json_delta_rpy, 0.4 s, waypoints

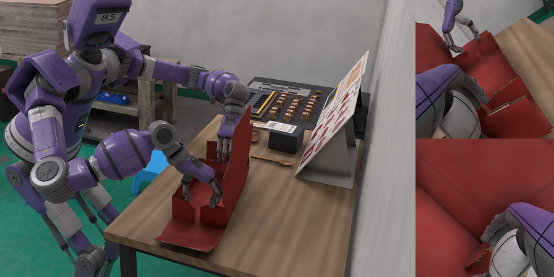R 566 -192 85, -1 0 -100, 96 28 -1, 53, tips 14 13 124, 21 81 125, 4 81 124, -12 83 122. L 536 89 78, 1 -8 -100, -16 98 -9, 56, tips 15 -9 125, 21 -80 125, 4 -80 125, -12 -81 122. Base. Camera 940 -1153 764, -31 85 -43, 93 36 4

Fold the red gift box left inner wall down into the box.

{"right": {"position": {"x": -1.3, "y": 0.1, "z": -4.9}, "rotation": {"roll": 0.0, "pitch": 0.6, "yaw": 0.1}, "grip": 0.56, "thumb": {"thumb_x": 0.5, "thumb_y": -0.4, "thumb_z": 0.1}, "index": {"index_x": 0.0, "index_y": 0.1, "index_z": 0.0}, "middle": {"middle_x": 0.1, "middle_y": 0.5, "middle_z": 0.9}, "ring": {"ring_x": 0.0, "ring_y": -0.2, "ring_z": 0.0}}, "left": {"position": {"x": 2.4, "y": -31.7, "z": 17.5}, "rotation": {"roll": -3.2, "pitch": -0.2, "yaw": 0.1}, "grip": 0.49, "thumb": {"thumb_x": 0.1, "thumb_y": -4.8, "thumb_z": 0.0}, "index": {"index_x": 0.0, "index_y": -0.3, "index_z": -0.3}, "middle": {"middle_x": 0.0, "middle_y": -0.2, "middle_z": -0.3}, "ring": {"ring_x": -0.7, "ring_y": 0.2, "ring_z": 0.0}}, "base": {"forward": 0.0, "left": -0.1, "turn_left": 0.0}}
